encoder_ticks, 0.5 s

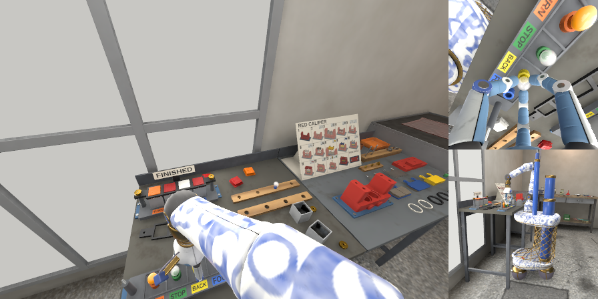R joints 0 -14 45 131 12 60 17, 231 216 932, -1 0 -100, 93 35 -1, 22, tips 0 -18 145, 17 10 146, -16 10 146. Torso joints 421. Base. Head -4 34. Camera 28 145 1464, 83 -5 -56, -6 -100 0
2044,1890,2556,3533,2180,2733,2247,22,0,-18,145,17,10,146,-16,10,146,421,0,0,2048,2007,2436

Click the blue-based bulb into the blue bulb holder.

2064,1868,2464,3493,2168,2805,2152,42,0,-28,146,25,15,147,-25,15,147,421,0,0,2048,2007,2436
